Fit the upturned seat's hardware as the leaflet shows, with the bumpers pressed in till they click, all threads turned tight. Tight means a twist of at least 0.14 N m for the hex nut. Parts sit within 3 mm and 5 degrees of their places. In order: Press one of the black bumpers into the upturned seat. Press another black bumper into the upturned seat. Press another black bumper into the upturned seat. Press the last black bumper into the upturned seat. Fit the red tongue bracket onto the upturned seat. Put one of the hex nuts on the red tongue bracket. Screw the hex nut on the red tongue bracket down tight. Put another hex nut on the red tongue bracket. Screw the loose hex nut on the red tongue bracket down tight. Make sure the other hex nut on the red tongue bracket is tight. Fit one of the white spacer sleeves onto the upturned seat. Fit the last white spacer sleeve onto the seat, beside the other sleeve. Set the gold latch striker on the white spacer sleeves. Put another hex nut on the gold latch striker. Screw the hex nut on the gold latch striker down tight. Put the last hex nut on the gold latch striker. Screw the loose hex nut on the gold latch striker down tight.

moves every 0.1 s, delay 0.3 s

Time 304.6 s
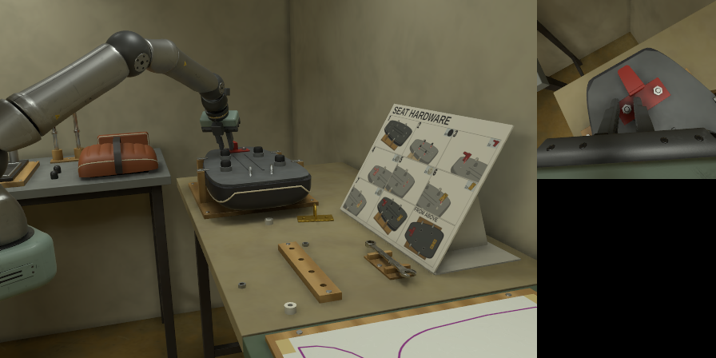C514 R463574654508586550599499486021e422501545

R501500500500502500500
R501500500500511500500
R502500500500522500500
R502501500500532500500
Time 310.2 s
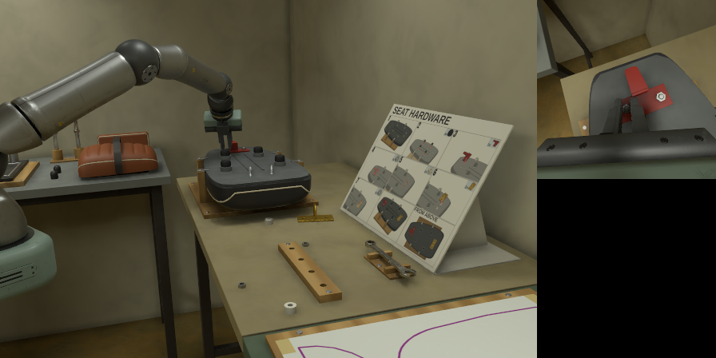C514 R463574654500586552600500500012e426504543

R502502499499536500500
R503502499500541500500
R503502498500543500500
R502501498500539500500
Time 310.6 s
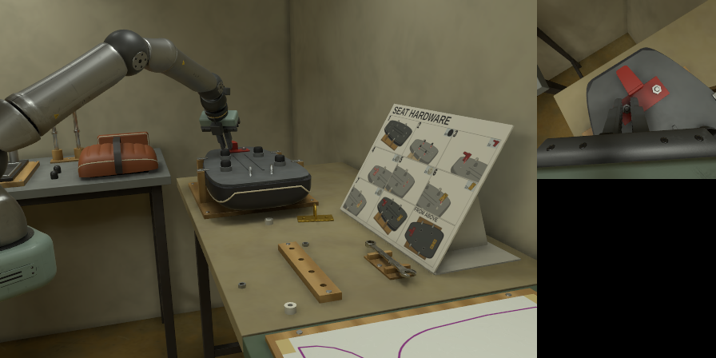C514 R464574654516586549595500469012e420499546

R501501499500532500500
R501501499500521500510
R500501500500509500509
hold
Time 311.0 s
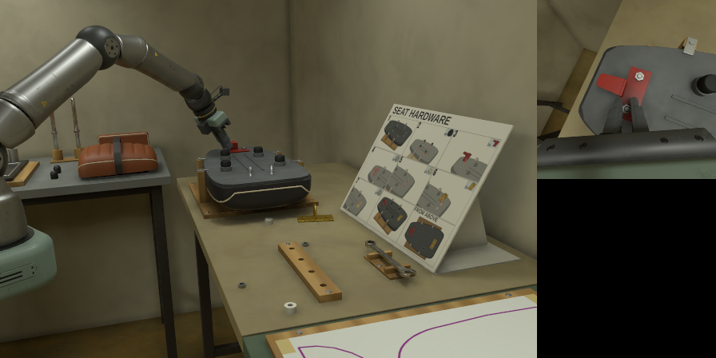C514 R465574653541586531561499421012e401495558

hold
R500500500500494500500
R499500501500484500500
R499500501500473501500
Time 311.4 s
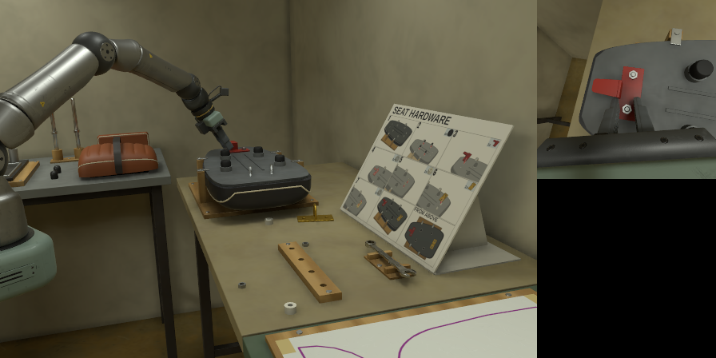C514 R465574653545586525549499413021e397498562

R499501501500463501500
R499501501500458500500
R497499501500457500500
R497499502500461500500
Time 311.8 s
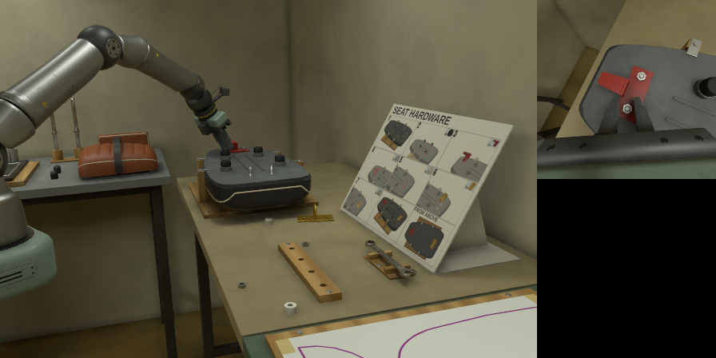C514 R464575653535586537573500432021e402495557

R499499500501468501500
R499500500501479501479
R500500500501491500500
R499500500500497500500
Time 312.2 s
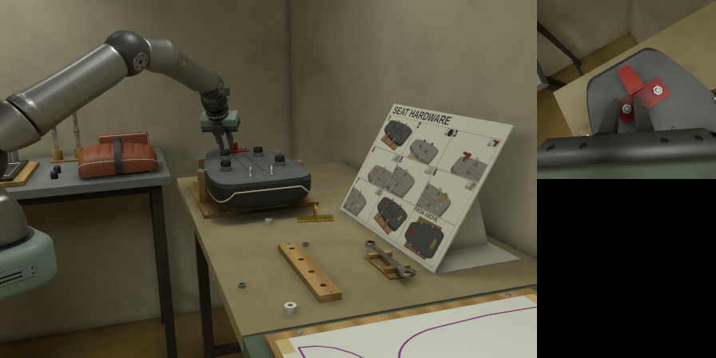C514 R463574654508586550599499486021e420499546

R501500500
R501500500500506500500
R502500500500517500500
R502501500499528500500
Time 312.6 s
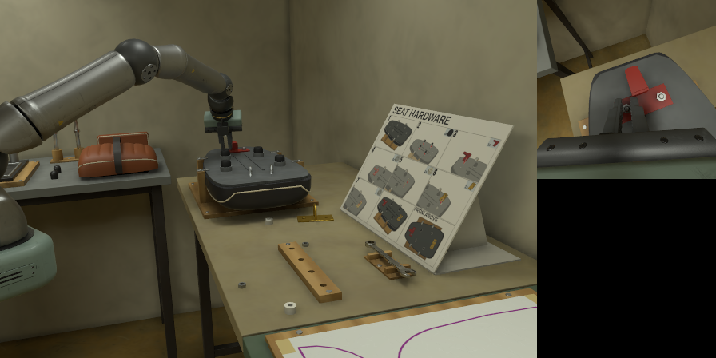C514 R463574654500586552600500500012e425504544

R502501500499536500500
R503501499500541500500e458485523
R503501499500542500500
R502501499500539500500
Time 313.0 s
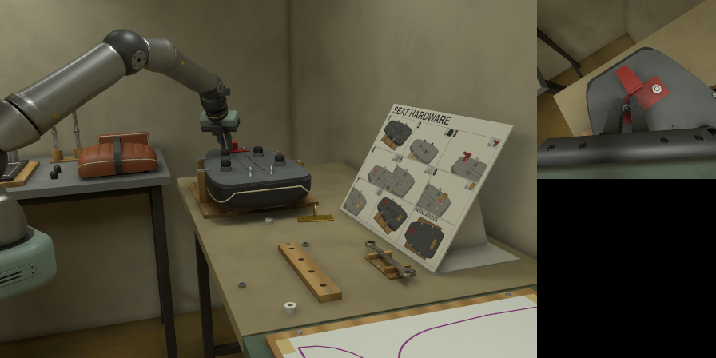C514 R464574654516586549595500469012e419498546

R501500499500532500500
R501500499500521500510
R500500500501509499509
hold
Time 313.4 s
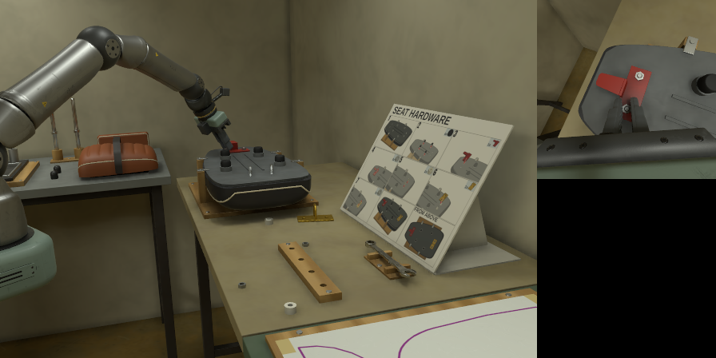C514 R465574653541586531561499420012e401495558

hold
R500500500499494501500
R500500501499484501500
R500501501500473500500
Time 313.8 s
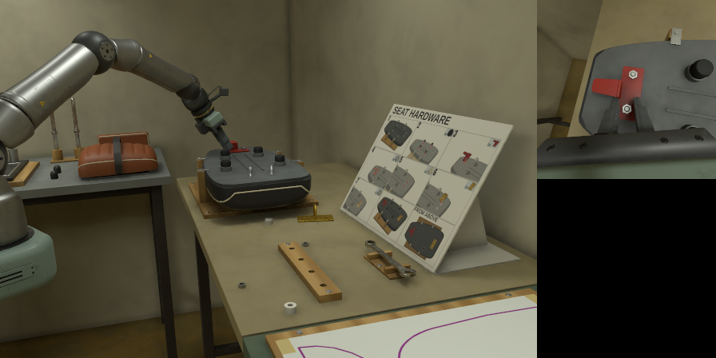C514 R465574653546585526549500413021e397498562

R498502501500463500500
R497501501500458501500
R498499501500457501500
R498498501501461500500
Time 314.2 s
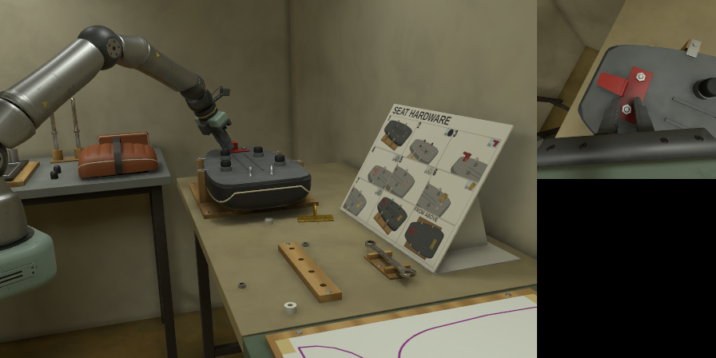C514 R464575653535586537574499432021e402495557

R498499501501468500500
R499500500500479501479
R500501500500491501500
hold
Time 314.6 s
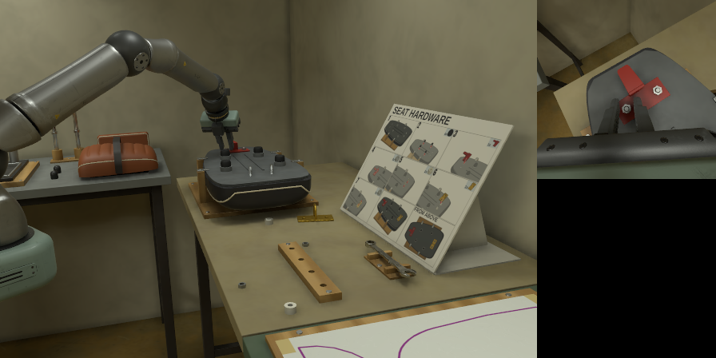C514 R463574654508586551599499486021e421499545

hold
R501501500500506500500
R502501500500516500500
R502501500500527500500
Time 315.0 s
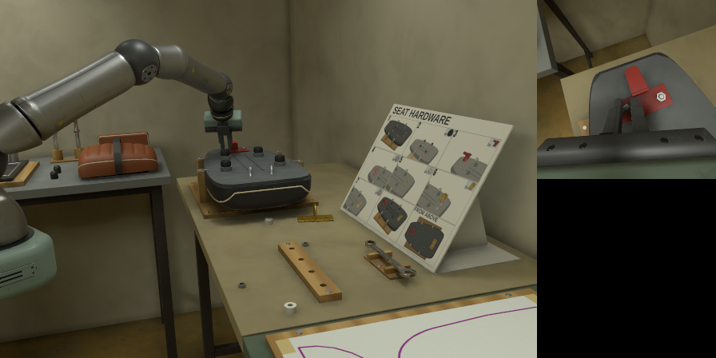C514 R463574654500586552600500500012e425504544

R502502499499536500500
R503502499499541500500
R503502498499543500500
R502501498500539500500
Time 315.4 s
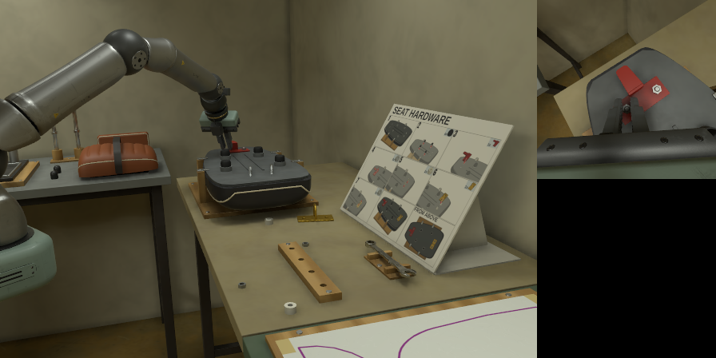C514 R464574654516586549595500469012e420498546

R501501499500531500500e474511520
R501500499500521500500
hold
R500500500
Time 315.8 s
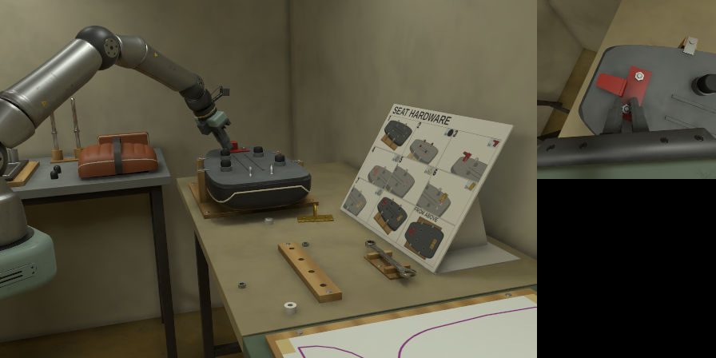C514 R465574653541586531561500420012e401495558

R500500500500500500500
hold
R500500500500500500510
R500500500500500500509
hold
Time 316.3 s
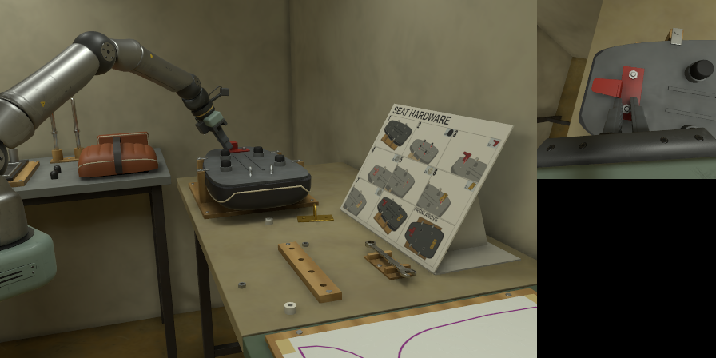C514 R465574653545586525550499413012e397498562

hold
R499501501500494500500
R499501501500484500500
R500500501500473500500
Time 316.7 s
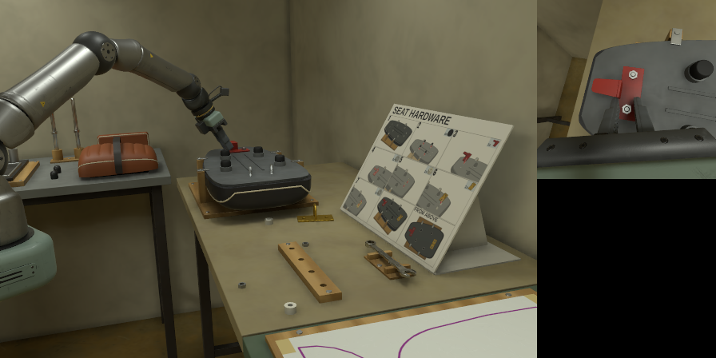C514 R465574653545586525550499413021e397498562

R499500501500464501500
R498501501500459501500
R497500501500457500500
R497499502501461500500
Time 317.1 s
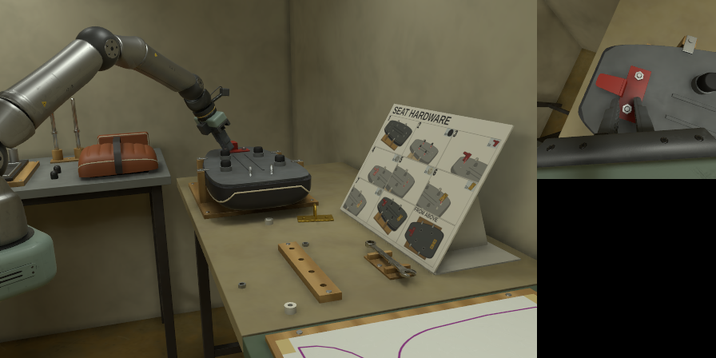C514 R465574653538586535569499427021e402495557

R499499501501468501500
R500499500501479501479
R500500499500491500500
R501500499500498500500
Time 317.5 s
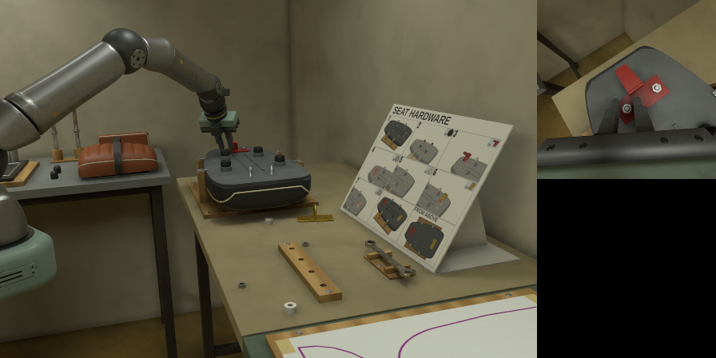C514 R463575654511586550598499480021e420499546

hold
R501500500500506500500
R502500500499516500500
R502501500499527500500
